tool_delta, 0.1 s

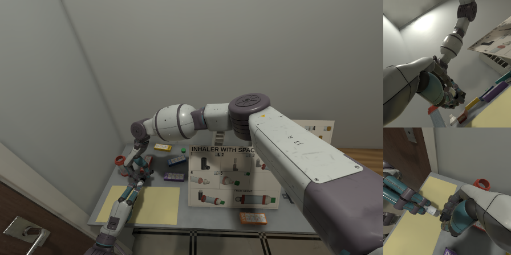R -239 654 395, 37 86 -35, -92 39 -2, 20, tips 21 34 154, 34 75 154, 9 76 154. L -244 628 313, 12 33 93, -22 93 -30, 13, tips 22 -39 153, 34 -72 154, 9 -72 154. Base. Camera 737, 0 65 76, 100 0 0

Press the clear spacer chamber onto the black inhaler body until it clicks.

R500500500500500500485t505540485i497482493m499482491 L500500504499499500487t501490498i499505498m500504498 B500500500
